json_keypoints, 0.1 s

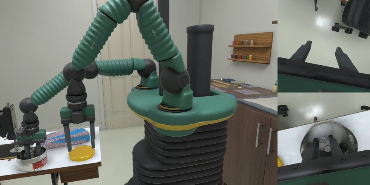R 646 -29 19, 5 1 -100, 100 0 5, 30. L 416 197 175, 0 0 -100, -100 0 0, 70. Base. Camera 361 905 520, -22 -95 -23, -97 23 -3
{"right": {"points": [640.1, -30.5, 138.6, 620.8, -29.2, 17.6, 670.5, -29.3, 19.9]}, "left": {"points": [416.1, 196.6, 295.4, 371.4, 196.4, 175.3, 460.9, 196.7, 175.4]}, "base": [0.0, 0.0, 0.000]}

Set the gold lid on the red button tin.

{"right": {"points": [639.8, -30.5, 142.7, 620.6, -29.2, 21.7, 670.3, -29.3, 24.0]}, "left": {"points": [416.1, 194.9, 294.1, 371.6, 194.3, 174.0, 461.1, 194.5, 174.2]}, "base": [0.1, 0.2, 0.000]}
